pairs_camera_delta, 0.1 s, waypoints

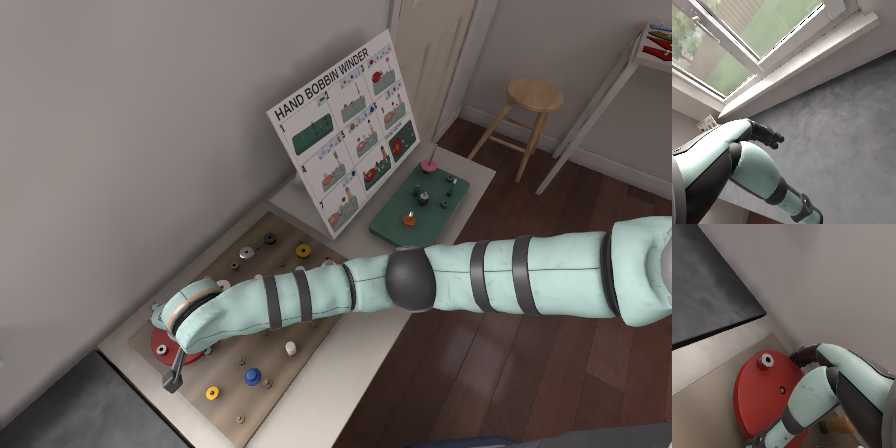R -266 194 586, -2 61 80, -88 -39 27, 81, tips 13 -15 100, 18 95 101, 3 95 102. L -120 418 47, -3 61 79, 100 -5 7, 81, tips 13 10 103, 18 -89 104, 3 -90 105. Base. Camera 612, 3 -61 -79

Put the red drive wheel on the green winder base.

R: position x=+0 y=-3 z=-4 rotation rx=-0.1 ry=-0.7 rz=-0.3 thumb thumb_x=+0 thumb_y=+15 thumb_z=+4 index index_x=+0 index_y=-12 index_z=+4 middle middle_x=+0 middle_y=-7 middle_z=+2 | L: position x=-1 y=+0 z=+0 rotation rx=+0.0 ry=+0.0 rz=+0.0 | base forward=+0 left=+0 turn_left=+0.0
